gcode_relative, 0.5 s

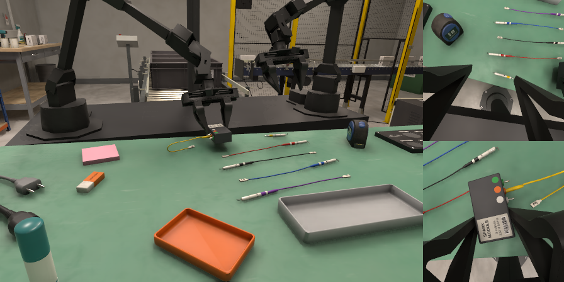R 329 -68 39, 55 4 -83, -2 -100 -7, 43. L 301 151 135, 53 4 -85, -5 -100 -8, 64. Camera 968 -283 275, -89 28 -37, 29 96 2

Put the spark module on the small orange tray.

T1 G91 G1 X93.3 Y-37.8 Z62.0 A14.8 B-18.5 C6.5 S38.5
